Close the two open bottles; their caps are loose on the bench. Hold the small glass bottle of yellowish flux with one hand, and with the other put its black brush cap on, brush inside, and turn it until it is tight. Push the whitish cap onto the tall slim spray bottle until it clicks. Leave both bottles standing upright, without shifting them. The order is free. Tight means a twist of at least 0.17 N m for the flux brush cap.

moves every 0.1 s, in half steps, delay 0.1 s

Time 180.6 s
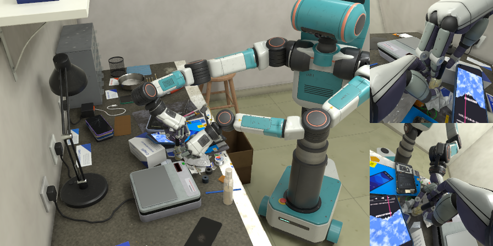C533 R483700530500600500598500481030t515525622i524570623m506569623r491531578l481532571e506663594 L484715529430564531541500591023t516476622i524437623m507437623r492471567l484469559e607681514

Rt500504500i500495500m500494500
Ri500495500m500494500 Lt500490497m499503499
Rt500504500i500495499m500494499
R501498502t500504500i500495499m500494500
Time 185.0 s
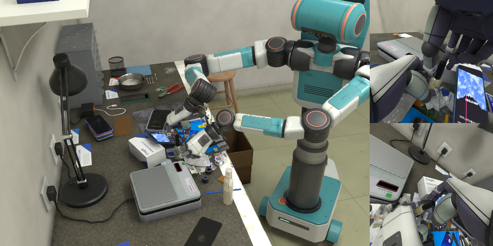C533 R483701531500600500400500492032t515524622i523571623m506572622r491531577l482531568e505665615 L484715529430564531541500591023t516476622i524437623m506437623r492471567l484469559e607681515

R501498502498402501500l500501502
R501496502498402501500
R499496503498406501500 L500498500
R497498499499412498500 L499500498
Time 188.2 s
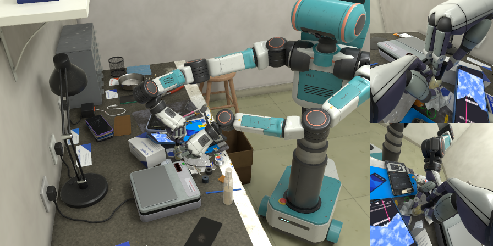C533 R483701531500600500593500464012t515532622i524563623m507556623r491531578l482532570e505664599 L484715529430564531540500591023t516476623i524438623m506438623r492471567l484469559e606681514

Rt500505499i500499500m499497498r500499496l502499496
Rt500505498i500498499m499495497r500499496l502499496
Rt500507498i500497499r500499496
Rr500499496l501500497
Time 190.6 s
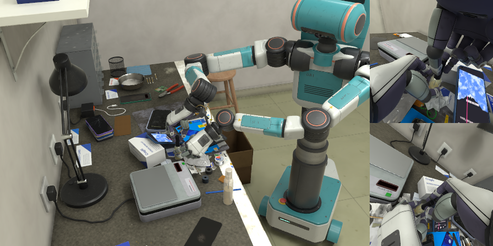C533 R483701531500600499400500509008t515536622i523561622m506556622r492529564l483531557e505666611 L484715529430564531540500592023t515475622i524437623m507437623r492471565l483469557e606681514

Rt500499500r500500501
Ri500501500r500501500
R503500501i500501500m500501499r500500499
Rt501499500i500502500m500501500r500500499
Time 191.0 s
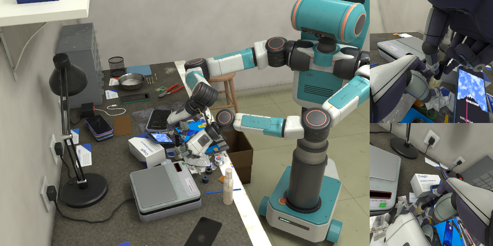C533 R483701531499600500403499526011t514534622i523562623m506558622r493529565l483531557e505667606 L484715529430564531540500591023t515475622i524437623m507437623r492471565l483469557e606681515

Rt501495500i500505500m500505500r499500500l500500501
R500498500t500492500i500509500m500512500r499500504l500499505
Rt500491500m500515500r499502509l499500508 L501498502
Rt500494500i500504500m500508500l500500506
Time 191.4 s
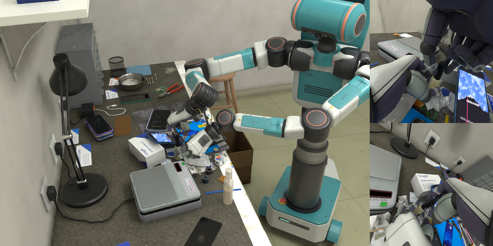C533 R484701531499600500403499525021t515530622i523567623m506564622r492529566l483530558e505667606 L484715529430564531540500592023t515475622i524437623m507437623r492471565l483469557e607681515

Rr500502506l500502508
Rm500499500r500501503
R498500501499478498500r500501503l500501505
R498500501499438498500
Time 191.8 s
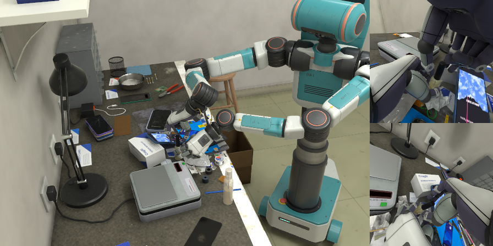C533 R484701531499600500403499525032t515524622i523571623m506572622r492531576l482531568e505667606 L484715529430564531540500592023t515475622i524437623m507437623r492471565l483469557e607681515

R499498503500410500500l500501502e499468585
R501498502500400500500
R502498499500400500500
R502500499500400500500
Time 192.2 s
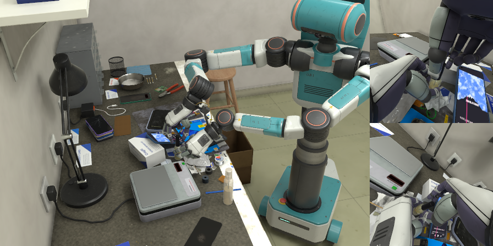C533 R483701531500600500406500467033t515524622i523571623m506572622r492532578l482532570e505662622 L484715529430564531540500591023t515475622i524437623m507437623r492471565l483469557e606681515

R502498499497402499500
R499498503497408499500
R499498503498414501500
R500498500498416501500
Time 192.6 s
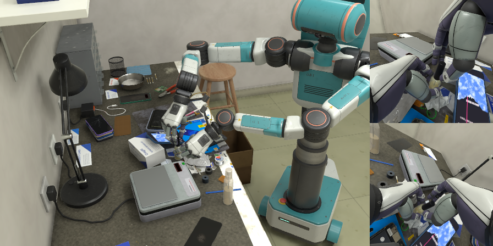C533 R483701531500600501452501412033t515524622i523571623m506572622r492532578l482532570e508657634 L484715529430564531540500592023t515475622i524437623m507437623r492471565l483469557e606681515

R499498498499416498500
R500498500500414500500
R500498500500408500500e489518442
R502500499500404500500
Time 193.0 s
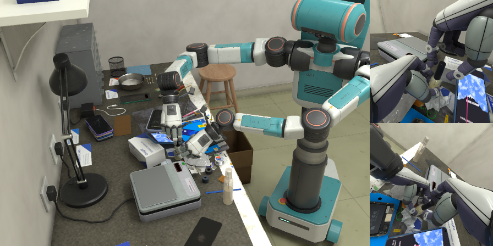C533 R483701531500600500515500401033t515524622i523571623m506572622r492532578l482532570e507660629 L484715529430564531540500592023t515475622i524437623m507437623r492471565l483469557e606681515

R502500499500402500500
R502500499501400502500
R502498499501400502500
R503498501500430500500
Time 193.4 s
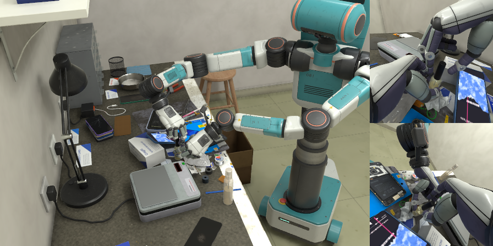C533 R483701531500600500578500437033t515524622i523571623m506572622r492532578l482532570e505664610 L484715529430564531540500592023t515475622i524437623m507437623r492471565l483469557e606681514

R501498502501472502500 L501498502
hold
Rm500501500
Rt500504500i500497500m500497500
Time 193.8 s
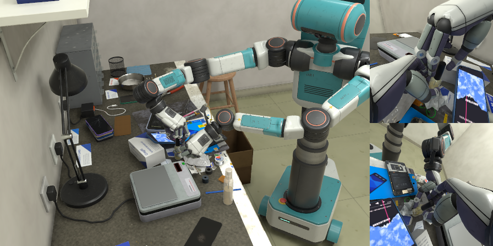C533 R483701531500600499593500464033t515524622i523571623m506572622r492532578l482532570e505664600 L484715530430564531540500591023t515475622i524437623m507437623r492471565l483469557e606681515

Rt500505500i500496500
Ri500496500m500496500
Rt500504500i500496500m500496500 L502498499
Rt500504500i500496500
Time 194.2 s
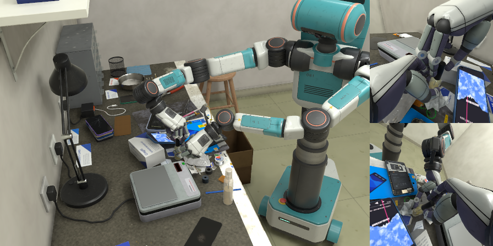C533 R483701531500600500593500464025t515528622i523568623m506569622r492532578l482532570e505664600 L484715529430564531540500592023t515475622i524437623m507437623r492471565l483469557e606681515

Rt500504500i500496500m500496501
Rt500504500i500496499m500496500
Rt500504500i500495499m500496500
Rt500504500m500495500
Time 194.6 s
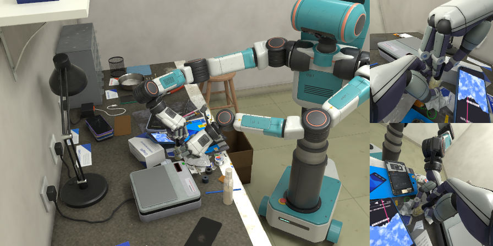C533 R483701531500600500593500464015t515533622i523562623m506564623r492532578l482532570e505664600 L484715529430564531540500592023t515475622i524437623m507437623r492471565l483469557e606681514

Rt500504500i500499500m500496500
Rt500499500i500504501m500495500
Rt500502499i500502500m500499499
Rt501507497i500499499m500497498r500499498l500500499
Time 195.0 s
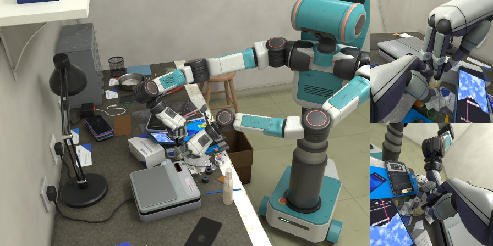C533 R483701531500600500593500464011t515535622i523562623m506560623r492532578l482532570e505664600 L484715529430564531540500592023t515475622i524437623m507437623r492471565l483469557e606681514

Rt501509497r500499496l501499496
R501500502500532500500t500505498i500499500m500498499
R499498503500574500500t500505499m500497499r500499496l501499496e495498583 L501500502
R498498505500598500500t500506498i499498500m499496498r500499496l501499496
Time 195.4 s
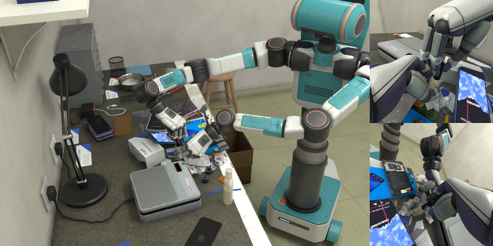C533 R483701531499600500589501455010t515536621i524562622m507560623r492531575l482531567e505664603 L484715529430564531540500591023t515475622i524437623m507437623r492471565l483469557e606681514

R499500503499606498500t501507498m499495498r500499496l501500496
R502498499497602499500t501508497i499497499m499494498r500499496l501500496
R503498501497596499500t501509497i500496499m500494498r500499496l501500496
R503498501497592499500t501510496r500499496l501500497
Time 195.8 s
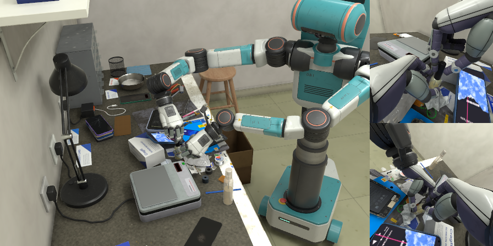C533 R483701531500600501534501406009t515537621i523561622m506560622r492530570l483531562e506661625 L484715529430564531540500591023t515475622i524437623m507437623r492471565l483469557e607681515

R503498501498586501500r500499496l500500497
R504498500498580501500r500500496
R503496498497552499500r500500496
hold
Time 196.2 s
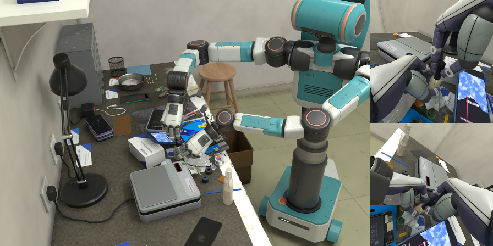C533 R483701531499600500469500405008t515537621i524561622m506560623r492529566l483531557e508657635 L484715529430564531540500591023t515475622i524437623m507437623r492471565l483469557e606681515

R498498501500504500500
hold
hold
R501498502 Lt503486496l501500500
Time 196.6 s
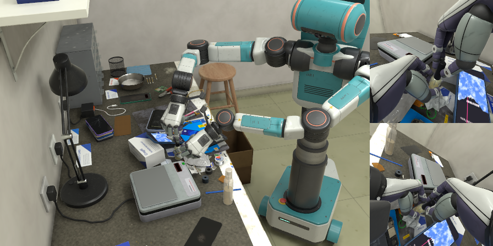C533 R483701531500600500461499408009t514537621i524560622m506560623r492529564l483531557e508657635 L484715529430564531540500591023t515475622i524437623m507437623r492471565l483469557e606681515

R499498503500504500500t505521491i498491498m499488495r499501499l501500502 Lt504475491i498515496m499511496r499499499l501500502
R499498503500524500500t507534480i497483494m499480489r499501500 Lt506461481i496523492m498519491r499499500
R501498502502548499500t509540473i496478491m498476486r499501499 Lt507454475i495527490m498523489r499499499
R503498501500558500500r500500498l501500500e495498482 Lm499522489r500500498l501500500
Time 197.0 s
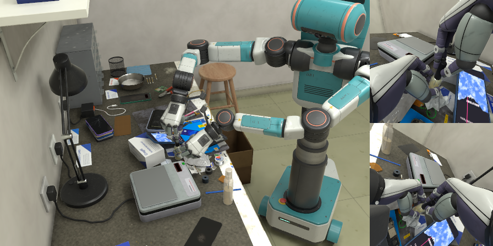C533 R483701532500600500454499411006t514538621i523560622m505559622r492529565l483531557e508657635 L484715530430564531541500591021t516474622i524437623m506438623r492471565l483469558e606681515

R503498501500560500500i493477490m500480488 Lt506454474i496528489
R504496500500560500500t508539473i488478491m499485492 Lm499520489
R503498498500558500500t509540473m499484492
R501498497500558500500t508537476m499486493
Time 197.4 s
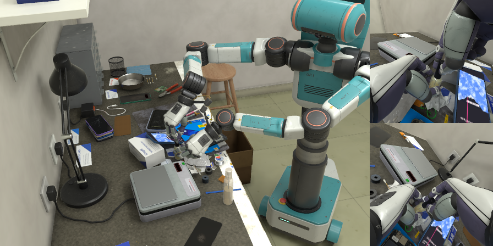C533 R484701532500600500420500440000t514544619i528560622m505548618r492529565l483531557e507658630 L484715529430564531540500591020t518474622i524437623m507439623r492471565l483469557e606681515

R499498498500560500500t508538474i491474489m499485491
R500498500500560500500t509539471i491473489m499483489 Lt504455475m495523488
R502498499501556502500t509541470i491472488m499482488
R499498498501536502500
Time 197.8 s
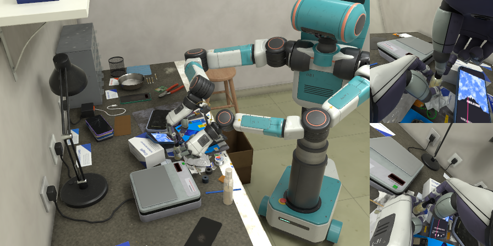C533 R484701532500600500402500480000t513544620i528560622m505548620r492529564l483531557e505663620 L484715529430564531541500591021t516473622i524437623m509438623r492471565l483470557e606681515

R497498499i491474489m499481488
hold
hold
R500498500500518500500m499480486
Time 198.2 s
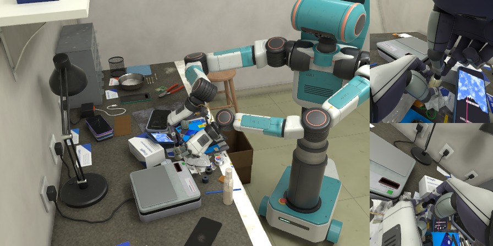C533 R484701531500600500400500496000t512544621i528559622m505548620r492529564l483531557e505664615 L484715530430564531541500591020t514473622i524437623m506437623r492471565l483470557e606681515

R502498499500534500500
R503498496500538500500i491476490m499479486
R503498496500538500500
R501498497501540502500i491475489m499481487e501496461
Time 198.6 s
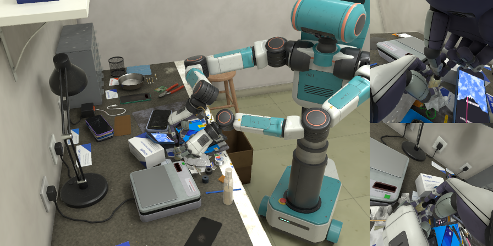C533 R485701531500600500401500515000t512544621i528558622m505549621r492529564l483531557e505666609 L484715530430564531541500591020t512472621i524437623m506437624r492471565l483470557e606681515

R499498498501538502500e496470468 Lt511457476m499526486
R497498499500524500500t511543469i490474488m498478486
hold
hold
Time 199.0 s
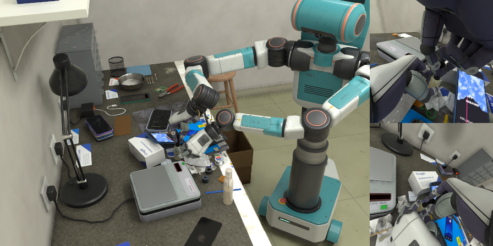C533 R485701531500600500407500537000t511545621i528557622m505550621r492529564l483531557e505663603 L484715530430564532541500591020t512472621i524437623m506436624r492471565l483470557e606681514

Rt512542468
Rm498476485e499492498
R497500499498510501500e499482494
R497500499498518501500t511542468i490476489m498477486e498474488 Lt512457476m499526485
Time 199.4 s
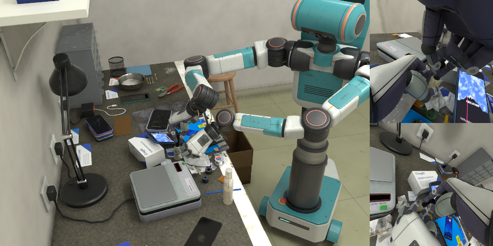C533 R485701531500600500408500538000t512545621i529557622m505551622r492529564l483531557e505662603 L484715529430564531541500591020t512472621i524437623m506436624r492471565l483470557e606681514

R496500497500524500500t509532479i491480492m499482490r499500502l500500502e498464480
R496500497500530500500t506511494i494492497m500496497r499501507l500500505e499460478 L503504501
R497500499498534501500t504494500i496500500m501505500r500500509l500501511e501462472
R499500498498534501500t505491501i497501500m502506500r500502510l500501508e502466471 L503506501
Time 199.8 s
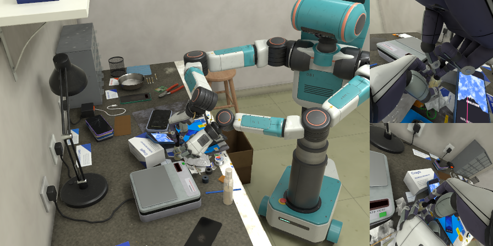C533 R485701530500600500415500553000t510546621i528557622m505553622r492529567l483531559e504655599 L484715529430564531541500591020t513472621i524437623m505437623r492471565l483470557e606681515

R498496497500530500500t505490501i496501500m502504500e504468470 L502508499i495529488m500524487
R498494497500526500500t502496501i496497499m503500500l500501502e504470479 L502508499
R499488498498520501500t500497501i494500500m502500500l500501504e504472482 Lm500522489
R499482498498516501500t500496500i494502500m503502499e503474489 L503510498
